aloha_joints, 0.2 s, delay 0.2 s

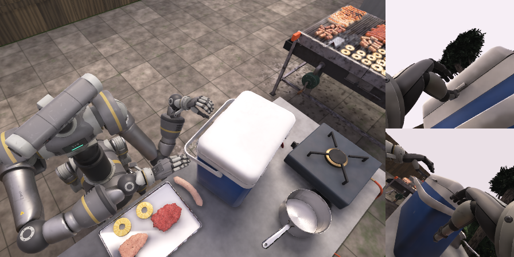R joints 110 8 -87 100 -140 13 -130, 521 293 236, 11 73 -67, 9 66 74, 81, tips 13 -10 103, 18 89 104, 3 90 105, -11 90 102, -24 88 86. L joints 54 12 78 137 66 -80 -36, 422 512 299, 95 27 -17, -16 -5 -99, 28, tips 13 -19 104, 18 -59 106, 4 -60 105, -10 -60 102, -23 -62 92. Torso joints 190. Camera 873 84 1047, -46 36 -81, 58 81 3
[0.950, 0.206, 1.367, 2.394, 1.145, -1.400, -0.631, 0.34, 0.013, -0.019, 0.104, 0.018, -0.059, 0.106, 0.004, -0.060, 0.105, -0.010, -0.060, 0.102, -0.023, -0.062, 0.092, 1.920, 0.133, -1.512, 1.737, -2.438, 0.229, -2.270, 1.00, 0.013, -0.010, 0.103, 0.018, 0.089, 0.104, 0.003, 0.090, 0.105, -0.011, 0.090, 0.102, -0.024, 0.088, 0.086, 0.190]

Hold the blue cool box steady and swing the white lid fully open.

[0.957, 0.197, 1.333, 2.360, 1.122, -1.369, -0.662, 0.31, 0.013, -0.021, 0.104, 0.018, -0.057, 0.105, 0.004, -0.059, 0.105, -0.010, -0.060, 0.102, -0.023, -0.062, 0.092, 1.904, 0.061, -1.533, 1.642, -2.442, 0.195, -2.281, 1.00, 0.013, -0.010, 0.103, 0.018, 0.089, 0.104, 0.003, 0.090, 0.105, -0.011, 0.090, 0.102, -0.024, 0.088, 0.086, 0.190]
